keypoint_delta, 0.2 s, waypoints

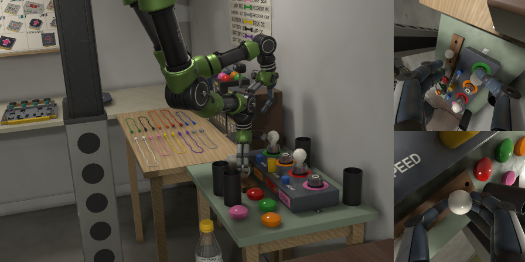R 124 654 1602, -7 88 -46, -15 -47 -87, 37, tips 0 -27 145, 12 27 147, -12 26 147. L 198 487 1817, -40 88 -25, 75 47 46, 60, tips 0 39 146, 12 -38 147, -12 -38 147. Base. Camera 713, -2 30 95, 100 6 0

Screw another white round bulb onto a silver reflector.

R500497500498492486503507514t500508497i500493498m500494498 L500500500503502501496498497t500500500i500500500m500500500 B500500500
